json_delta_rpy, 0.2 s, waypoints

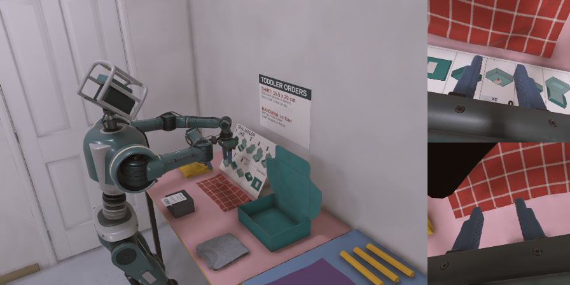R 490 136 178, 32 0 -95, -1 -100 0, 44. L 608 140 177, -2 0 -100, 0 100 0, 44. Base. Camera -161 -1413 1055, 37 83 -41, 90 -44 -8

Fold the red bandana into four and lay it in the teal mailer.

{"right": {"position": {"x": -0.2, "y": 0.4, "z": 0.4}}, "left": {"position": {"x": -0.5, "y": 0.1, "z": 0.2}}, "base": {"forward": 4.5, "left": -22.7, "turn_left": 0.0}}
